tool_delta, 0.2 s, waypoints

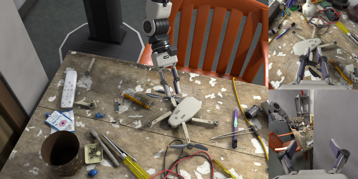R -598 464 952, 68 7 -73, -73 -5 -68, 96. L 93 771 563, 23 60 -76, -96 -1 -30, 21. Camera 852, -3 80 60, 100 4 0

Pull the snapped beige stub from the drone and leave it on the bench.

R500500500500500500500 L485492517503506499500
